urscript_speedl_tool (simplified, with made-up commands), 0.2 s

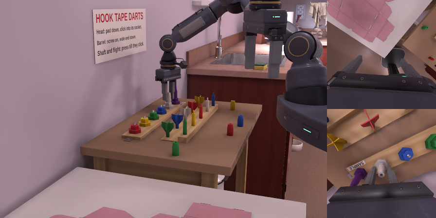R 19 365 1568, 0 100 0, -65 0 -76, 31. L 207 127 815, 0 100 0, -18 0 98, 110. Camera 1266, 0 26 97, 100 0 0

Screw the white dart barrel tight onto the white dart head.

right: speedl(in_tool([-0.002, 0.000, -0.002, 0.01, 0.01, -1.51]), a=5)
right: rq_move(255)
left: speedl(in_tool([-0.001, 0.002, -0.001, 0.00, 0.00, 0.00]), a=5)
left: rq_move(0)
